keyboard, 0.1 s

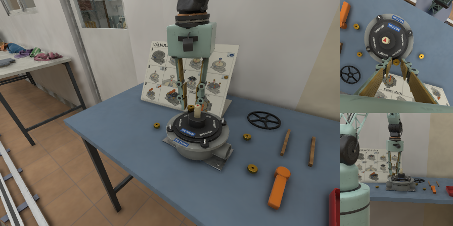R 56 282 495, 0 100 0, -93 0 37, 35. Base. Camera 406, -3 54 84, 100 6 0

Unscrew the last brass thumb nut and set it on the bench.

> x23
